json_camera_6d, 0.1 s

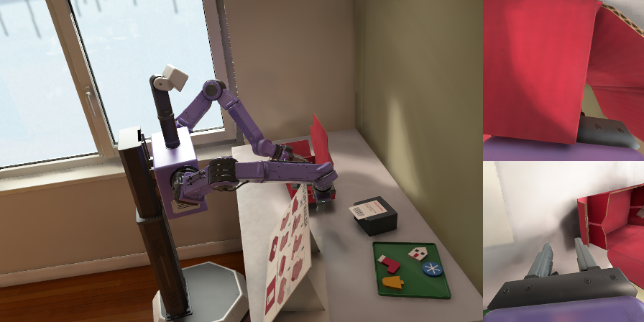R 288 155 1545, 8 53 84, -14 -83 54, 44. L 286 1 1906, 92 29 24, -8 -48 87, 6. Base. Camera 1825, -13 -86 -49
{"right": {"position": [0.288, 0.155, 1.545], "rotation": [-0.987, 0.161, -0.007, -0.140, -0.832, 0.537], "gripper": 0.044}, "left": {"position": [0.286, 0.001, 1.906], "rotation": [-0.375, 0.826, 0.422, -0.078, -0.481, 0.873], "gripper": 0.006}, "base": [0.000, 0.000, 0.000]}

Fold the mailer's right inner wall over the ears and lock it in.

{"right": {"position": [0.290, 0.139, 1.561], "rotation": [-0.987, 0.161, -0.011, -0.142, -0.831, 0.538], "gripper": 0.044}, "left": {"position": [0.286, -0.005, 1.921], "rotation": [-0.365, 0.831, 0.420, -0.078, -0.476, 0.876], "gripper": 0.000}, "base": [0.000, 0.000, 0.000]}
